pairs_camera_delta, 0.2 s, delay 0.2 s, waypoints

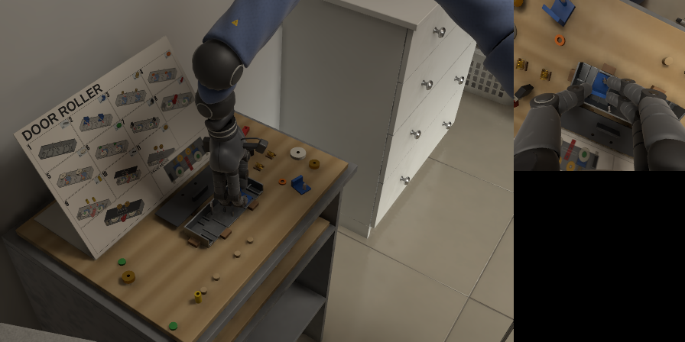R -40 42 1367, 15 68 72, -26 73 -63, 23, tips 0 -24 176, 15 21 177, -15 22 178. Base. Camera 1023, 0 -72 -69

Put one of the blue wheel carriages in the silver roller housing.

position x=+0 y=+2 z=-1 rotation rx=-2.3 ry=-1.1 rz=+1.2 grip=-15 thumb thumb_x=+0 thumb_y=+6 thumb_z=-2 index index_x=+0 index_y=-3 index_z=-1 middle middle_x=+0 middle_y=-7 middle_z=-2 | base forward=+0 left=+0 turn_left=+0.0
